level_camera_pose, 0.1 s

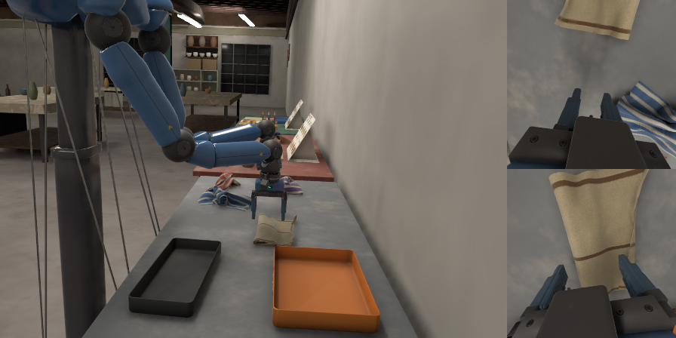R 68 481 1409, 0 100 0, 100 0 -5, 88. L 86 441 1645, 14 99 -1, -99 14 6, 36. Base. Camera 1342, 1 22 98, 100 -4 0
R517620602500600500600500495088 L521610661514599499401514506036 B500500500

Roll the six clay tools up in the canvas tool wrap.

R517621602
